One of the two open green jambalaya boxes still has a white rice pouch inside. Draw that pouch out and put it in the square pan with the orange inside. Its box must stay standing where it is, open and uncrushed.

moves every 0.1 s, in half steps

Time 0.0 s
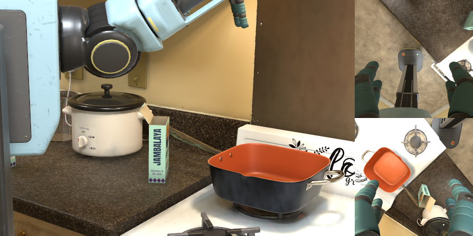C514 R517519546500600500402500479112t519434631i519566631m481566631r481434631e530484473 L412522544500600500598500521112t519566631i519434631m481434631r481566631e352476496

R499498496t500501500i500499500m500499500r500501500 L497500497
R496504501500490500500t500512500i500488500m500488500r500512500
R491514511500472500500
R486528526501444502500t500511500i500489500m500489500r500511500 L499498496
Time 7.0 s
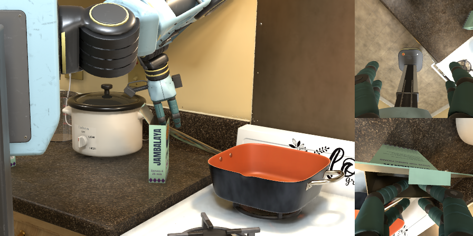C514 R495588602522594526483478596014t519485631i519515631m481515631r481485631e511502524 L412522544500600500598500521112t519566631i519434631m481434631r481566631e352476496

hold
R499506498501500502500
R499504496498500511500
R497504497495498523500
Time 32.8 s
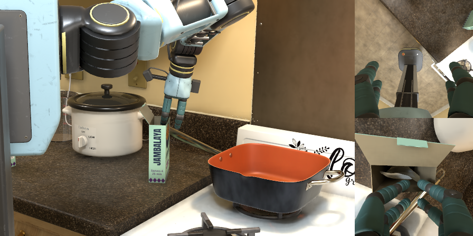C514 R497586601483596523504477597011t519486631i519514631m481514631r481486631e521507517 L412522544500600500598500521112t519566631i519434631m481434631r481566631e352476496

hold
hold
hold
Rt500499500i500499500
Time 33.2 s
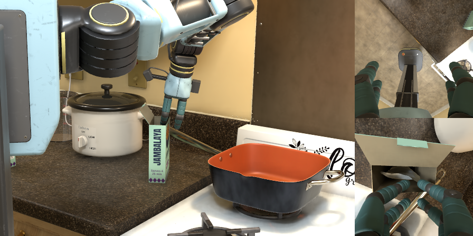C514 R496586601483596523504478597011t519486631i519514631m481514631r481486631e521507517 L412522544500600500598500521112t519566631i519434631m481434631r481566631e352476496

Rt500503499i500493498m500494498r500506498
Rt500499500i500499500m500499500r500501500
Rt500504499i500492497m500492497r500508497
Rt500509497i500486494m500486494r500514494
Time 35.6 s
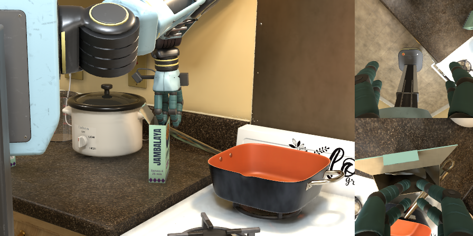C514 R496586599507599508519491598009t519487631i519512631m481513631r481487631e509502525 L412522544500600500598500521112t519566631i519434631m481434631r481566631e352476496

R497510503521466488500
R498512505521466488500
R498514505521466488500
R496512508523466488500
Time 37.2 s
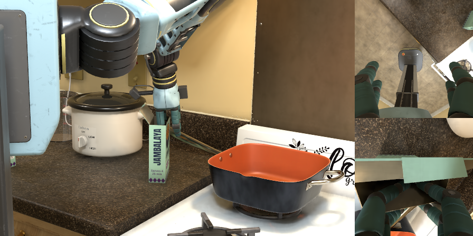C514 R496593601511595529502471596009t519487631i519512631m481513631r481487631e512500523 L412522544500600500598500521112t519566631i519434631m481434631r481566631e352476496

R489500498501500510500
R489500498501498510500
R493498498500496506500
R497498499499490498500
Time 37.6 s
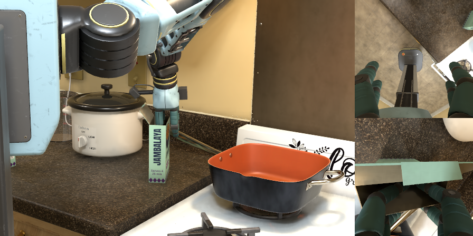C514 R495593601507595529503471596009t519487631i519512631m481513631r481487631e513501522 L412522544500600500598500521112t519566631i519434631m481434631r481566631e352476496

R499496498501484491500
R500496500501478485500
R500494500500476483500
R500498500502482487500
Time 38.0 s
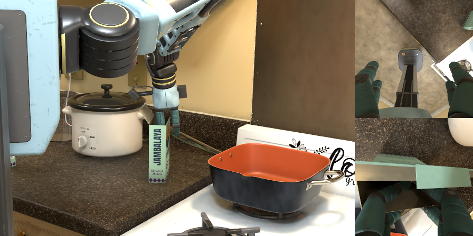C514 R495592602510595530490471595009t519487631i519512631m481513631r481487631e512501523 L412522544500600500598500521112t519566631i519434631m481434631r481566631e352476496

R499502498
R499502498501494496500
R501502496499500498500
R501500496501508502500
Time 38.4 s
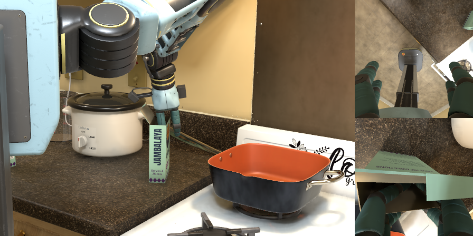C514 R496593602512595531487471595009t519487631i519512631m481513631r481487631e512501523 L412522544500600500598500521112t519566631i519434631m481434631r481566631e352476496

R502500493500518506500
R502498493501524508500
R504498492499526509500
R502498493500520506500
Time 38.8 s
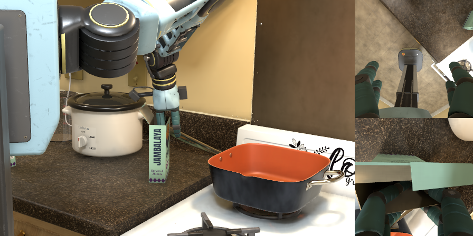C514 R496593601511595529499471596009t519487631i519512631m481513631r481487631e512501523 L412522544500600500598500521112t519566631i519434631m481434631r481566631e352476496

hold
R494500496500504506500
R489500498501498510500
R489500499501498510500
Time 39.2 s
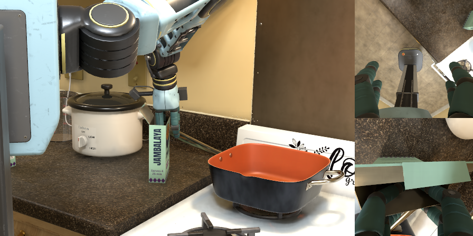C514 R495593601508595529503471596009t519487631i519512631m481513631r481487631e512501523 L412522544500600500598500521112t519566631i519434631m481434631r481566631e352476496

R493498498500496506500
R497496499501492497500
R499496498501484489500
R500496500501478485500
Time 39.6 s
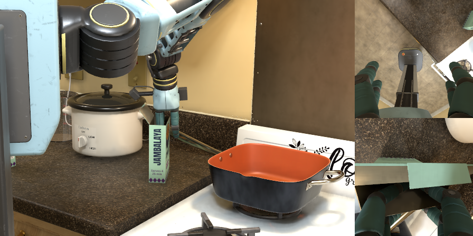C514 R495593601508595530498471596009t519487631i519512631m481513631r481487631e513501522 L412522544500600500598500521112t519566631i519434631m481434631r481566631e352476496

R500496500500476483500
R500498500500482487500
R499502498
hold
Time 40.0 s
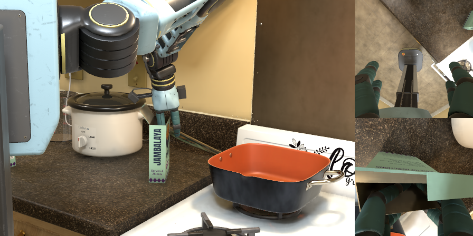C514 R495593602511595530487471595009t519487631i519512631m481513631r481487631e512501523 L412522544500600500598500521112t519566631i519434631m481434631r481566631e352476496

hold
R501500496501508502500
R502500495502516506500
R504498492501524508500
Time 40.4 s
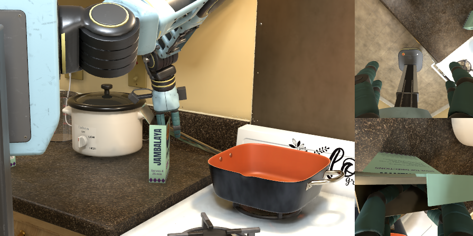C514 R496594602511595530492471595009t519487631i519512631m481513631r481487631e511501523 L412522544500600500598500521112t519566631i519434631m481434631r481566631e352476496

R504498492501526508500
R502498493500520506500
hold
R492500496500504506500
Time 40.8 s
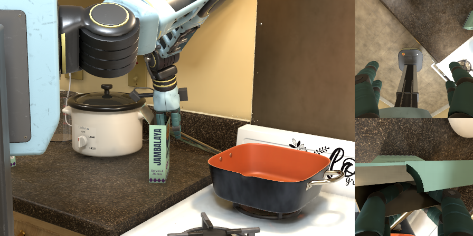C514 R496594601511595529502471596009t519487631i519512631m481513631r481487631e512501523 L412522544500600500598500521112t519566631i519434631m481434631r481566631e352476496

R489500498499500511500
hold
R495498498501498508500
R499500496502500518500
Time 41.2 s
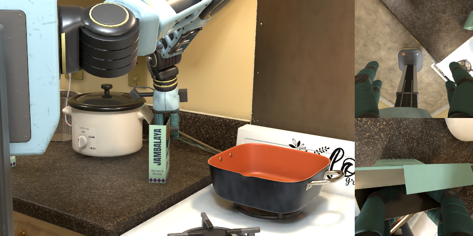C514 R495594601506596529503471596009t519487631i519512631m481513631r481487631e513502523 L412522544500600500598500521112t519566631i519434631m481434631r481566631e352476496

R501502497503502528500
R503502497503502527500
hold
hold
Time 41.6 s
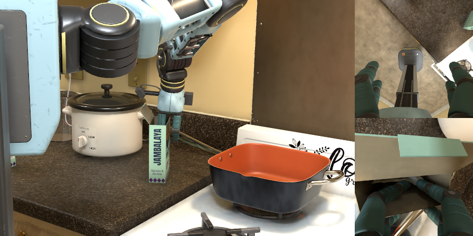C514 R496595601495595530508471595009t519487631i519512631m481513631r481487631e517505520 L412522544500600500598500521112t519566631i519434631m481434631r481566631e352476496

hold
hold
hold
hold
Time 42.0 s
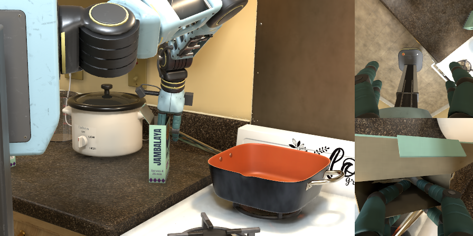C514 R495595601494595530508471595009t519487631i519512631m481513631r481487631e518506520 L411522544500600500598500521112t519566631i519434631m481434631r481566631e352476496

hold
hold
hold
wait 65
R499496498500494487500
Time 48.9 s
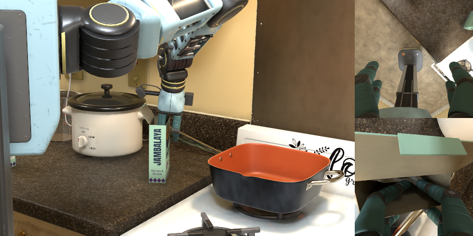C514 R495595601494595530508471595009t519487631i519512631m481513631r481487631e518506520 L412522544500600500598500521112t519566631i519434631m481434631r481566631e352476496

R499494498500488477500
R497492499499482466500
R497492499500480464500
R497494499501486472500
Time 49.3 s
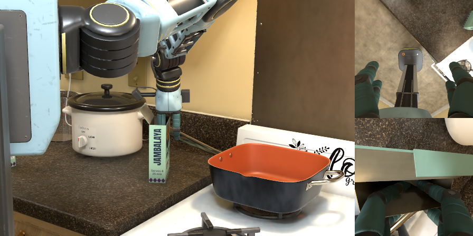C514 R496594601505595530497471596009t519487631i519512631m481513631r481487631e514502522 L412522544500600500598500521112t519566631i519434631m481434631r481566631e352476496

R497500499500492483500
R499502496
R501502496499500498500
R498500494501514502500
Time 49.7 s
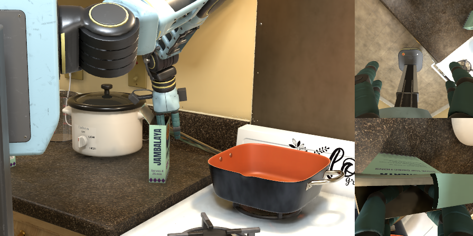C514 R496595601511595530491471595009t519487631i519512631m481513631r481487631e511501523 L412522544500600500598500521112t519566631i519434631m481434631r481566631e352476496

R497498492499530504500
R497496491500542506500
R497496491501546508500
R497496491502534506500
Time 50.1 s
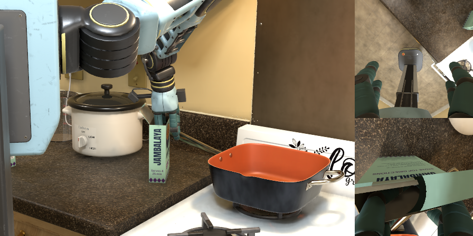C514 R496595601513595528509471595009t519487631i519512631m481513631r481487631e510500524 L412522544500600500598500521112t519566631i519434631m481434631r481566631e352476496

R498498494501518504500
R499498498499494498500
R500498500501474496500
R499498503499460492500
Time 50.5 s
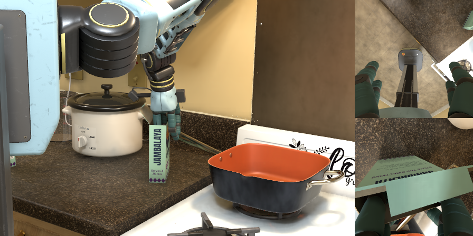C514 R496595601513595527512471595009t519487631i519512631m481513631r481487631e510500524 L412522544500600500598500521112t519566631i519434631m481434631r481566631e352476496

R499498503499454492500
R498500501500464494500
R499504498
hold
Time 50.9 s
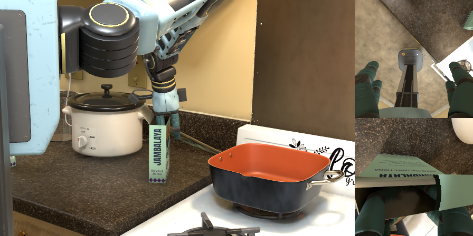C514 R496595601511595530492471595009t519487631i519512631m481513631r481487631e511501523 L412522544500600500598500521112t519566631i519434631m481434631r481566631e352476496

R499502496500500500500
R498500494501514502500
R497498492501530504500
R497498492500542506500
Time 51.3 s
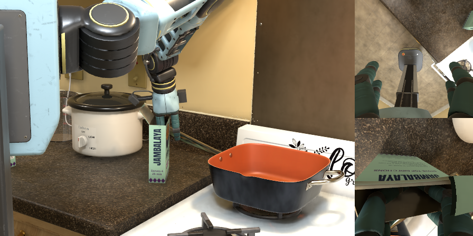C514 R496595601512595529497471596008t519487631i519512631m481513631r481487631e511501524 L412522544500600500598500521112t519566631i519434631m481434631r481566631e352476496

R497498491501546508500i500501500
R497498492500536506500t500500499
R498498494502520506500
R499498498501500510500
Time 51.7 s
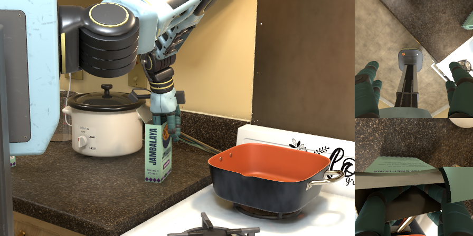C514 R496595600514595527517471594007t519488630i519512631m481513631r481487631e509500525 L412522544500600500598500521112t519566631i519434631m481434631r481566631e352476496

R501500497501486516500t500499500
R502502499503478522500
R504504499504476524500t500499501i500502501
R502502499505480520500
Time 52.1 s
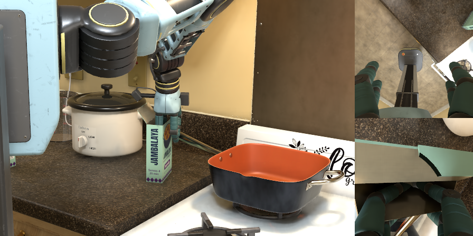C514 R496596600502596529512471595007t519488630i519512631m481513631r481487631e515503522 L412522544500600500598500521112t519566631i519434631m481434631r481566631e352476496

R502500499502488512500t500499501
R499500498i500502500
hold
hold
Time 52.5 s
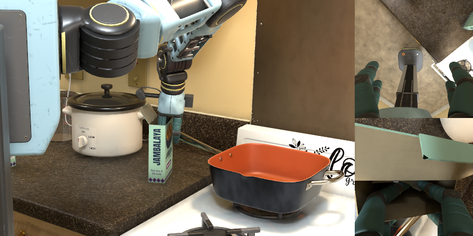C514 R496596601496595530508471595009t519487631i519513631m481513631r481487631e517505520 L412522544500600500598500521112t519566631i519434631m481434631r481566631e352476496

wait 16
Rt500499499
Ri500501501
hold
hold
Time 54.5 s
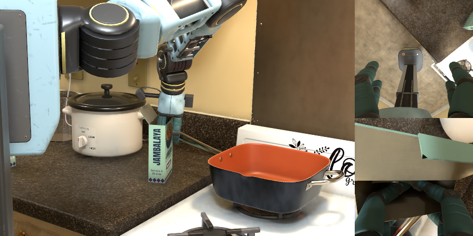C514 R496596601495595530508471595008t519488630i519513632m481513631r481487631e517505520 L412522544500600500598500521112t519566631i519434631m481434631r481566631e352476496

Rt500498501
hold
Rt500498501
Ri500501500
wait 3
Ri500501499
hold
hold
Ri500502500
hold
Ri500503501
hold
hold
Rt500504500i500498501m500495500r500505500
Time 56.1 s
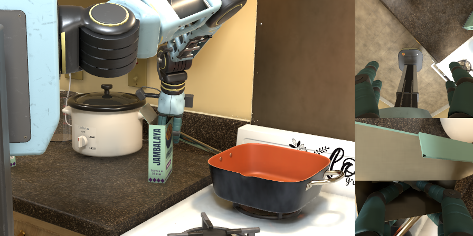C514 R496596601495595530508471595008t519487631i519512631m481513631r481487631e517505520 L412522544500600500598500521112t519566631i519434631m481434631r481566631e352476496

Ri500497501
Rt500505500i500496500m500495500r500505500
Rt500505500i500495500m500495500r500505500
Rt500505500i500494500m500495500r500505500
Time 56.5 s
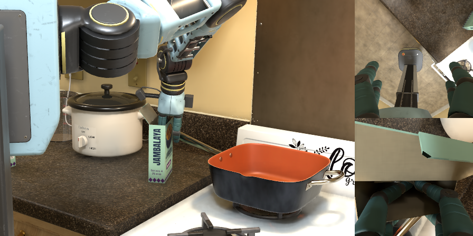C514 R496596601495595529508471595001t519492631i519509631m481508631r481492631e517506520 L412522544500600500598500521112t519566631i519434631m481434631r481566631e352476496

Rt500506500m500495500r500505500
Rt500507499i500493499m500494499r500506499
Rt500505497i500493497m500494497r500506497
Rt500511494i500484492m500486493r500514493
Rt500513493i500480490m500482491r500518491
Rt500512495i500484493m500485493r500515493
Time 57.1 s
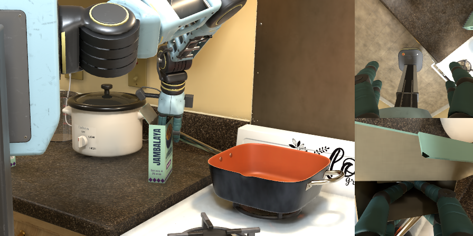C514 R496596601495595529508471595000t519493632i519508632m481506632r481494632e517505520 L412522544500600500598500521112t519566631i519434631m481434631r481566631e352476496

hold
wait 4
R497488497501502497500
R497478497501502496500
R497464497501502491500
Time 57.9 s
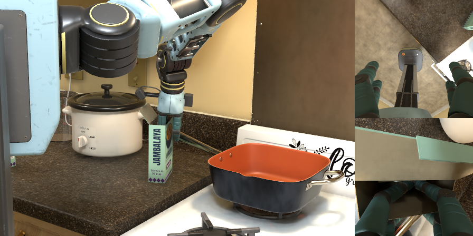C514 R496595601496595530508471595000t519494632i519509633m481506632r481494632e517505520 L412522544500600500598500521112t519566631i519434631m481434631r481566631e352476496

R498454494500504487500i500482492
R496450495499504485500m500485493r500515493
R495450493499504484500t500511495i500482491m500483492r500517492
R495454493499504485500t500512494i500480490m500481490r500519490
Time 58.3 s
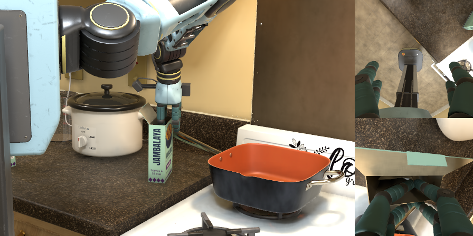C514 R496589600503595530508470595000t518496631i519507632m481505632r481495632e516500519 L412522544500600500598500521112t519566631i519434631m481434631r481566631e352476496

R497460492498504488500t500513493i500478488m500479488r500521488
R498472494499504492500t500515492i500476486m500477486r500523486
Rt500516491i500474484m500475485r500525485
Rt500505497i500489494m500490495r500510495
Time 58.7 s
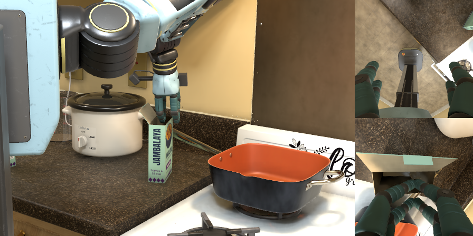C514 R495584600509595529508470595000t518496631i519506632m481505632r481495632e514497519 L412522544500600500598500521112t519566631i519434631m481434631r481566631e352476496

R499496496499500498500
R499498496t500507497i500487494m500488494r500512494
Ri500486493m500487493r500513493
Rt500503499i500493497m500494497r500506497
R499498496t500502499i500495498m500496498r500504498
Rt500501499m500496498r500504498
Ri500495497
Rt500503498i500494497m500495497r500505497
Rm500494497r500506497
R499498496499500503500m500495497r500505497
